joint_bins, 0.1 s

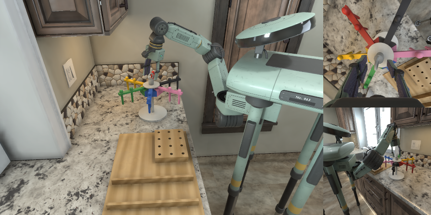R joints 55 124 -55 97 121 -107 154, 640 59 255, 22 3 -98, -97 9 -22, 53. Torso joints 602. Base. Camera 27 841 654, 49 -70 -52, -83 -56 -2

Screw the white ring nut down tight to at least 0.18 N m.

133 128 140 132 124 129 131 112 127 128 128 128
